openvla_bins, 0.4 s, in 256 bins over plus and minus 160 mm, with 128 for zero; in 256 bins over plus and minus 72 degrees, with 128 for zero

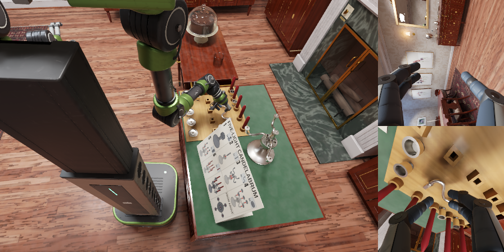R 206 -106 1181, 26 42 87, -78 -43 44, 27, tips 0 -23 145, 12 21 146, -12 21 146. L -624 -447 953, -22 -72 66, 1 67 74, 80, tips 0 49 146, 12 -48 147, -12 -48 147. Base. Camera 1817, 2 -53 -85

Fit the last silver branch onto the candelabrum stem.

128 134 140 111 106 93 55 128 128 128 128 128 128 128 128 128 128 128 128 128 128 128 162 128 128 128 128 128 128 128 128 128 128 128 128
